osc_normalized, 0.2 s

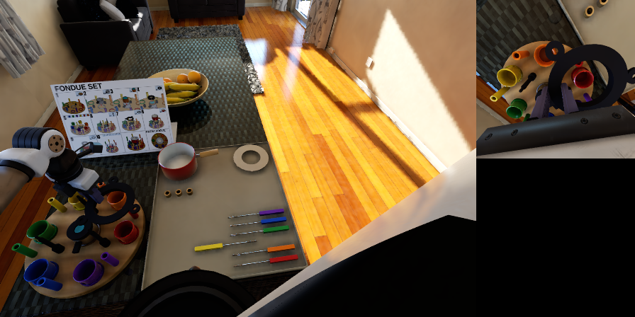R 724 161 889, 1 0 -100, -72 -70 0, 23. Base. Camera 238 -39 1434, 57 -33 -76, -50 -87 0

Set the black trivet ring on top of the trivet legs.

[0.079, 0.293, 0.018, -0.002, 0.005, -0.074, 0.81, 0.000, 0.000, 0.000]
